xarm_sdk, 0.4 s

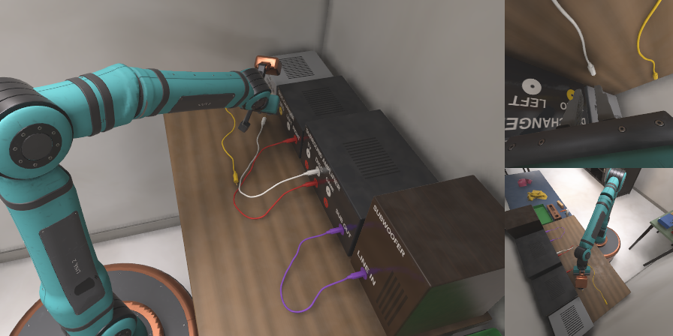R 486 566 856, 20 60 -77, -95 30 -1, 21. Camera 435 -369 1580, 1 69 -72, 100 -2 0
arm.set_servo_cartesian([485.6, 566.1, 856.5, -179.5, 39.3, -107.3])
arm.set_gripper_position(159)

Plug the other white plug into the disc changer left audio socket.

arm.set_servo_cartesian([481.6, 588.8, 834.8, -179.8, 39.1, -103.7])
